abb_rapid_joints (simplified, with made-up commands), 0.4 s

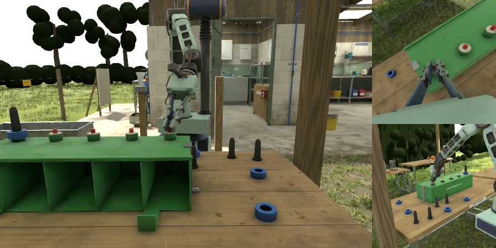R joints -7 16 13 115 -76 27 -84, 625 87 189, 71 -17 -69, -23 -97 0, 12. Torso joints 249. Base. Camera 1346 255 350, -96 -16 -21, -16 99 -1
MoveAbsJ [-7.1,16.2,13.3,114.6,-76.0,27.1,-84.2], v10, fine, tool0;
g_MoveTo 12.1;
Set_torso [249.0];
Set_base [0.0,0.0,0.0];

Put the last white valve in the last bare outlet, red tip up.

MoveAbsJ [-6.3,16.5,12.4,115.9,-78.7,23.0,-80.2], v30, fine, tool0;
g_MoveTo 6.6;
Set_torso [248.2];
